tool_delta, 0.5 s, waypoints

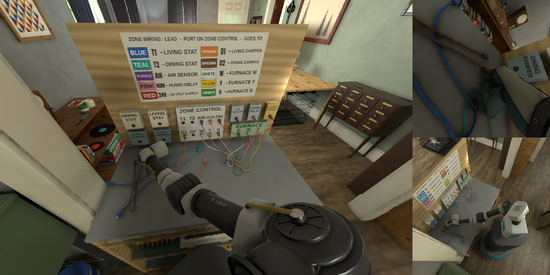R -310 669 563, 9 94 31, -95 0 30, 12, tips 17 28 106, 18 66 107, 7 43 74, -10 40 66, -21 39 60. Base. Head -38 39. Camera 1517, 0 64 77, 100 -1 0

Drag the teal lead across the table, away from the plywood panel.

R502499505500500500493t501505501i500495501m500500500r500500499l500500500 B500500500 E500500
